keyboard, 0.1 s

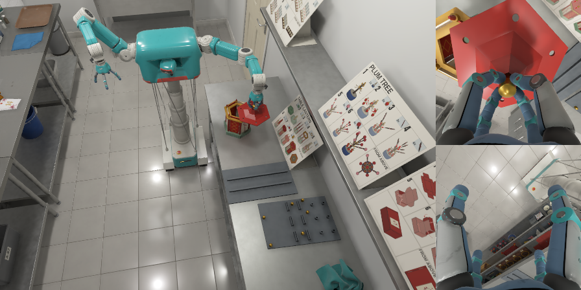R -680 1167 1347, 0 100 0, 99 0 16, 126, tips 0 -73 123, 72 0 123, 0 72 123, -72 0 123. L 233 1278 1229, 0 100 0, 100 0 2, 17, tips 0 12 123, 14 0 122, 0 -18 123, -15 0 123. Base. Camera 2451, 0 81 59, 100 0 0

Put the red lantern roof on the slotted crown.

L> d1 f8 w1 x15 middle 0 1 0 ring 0 0 1
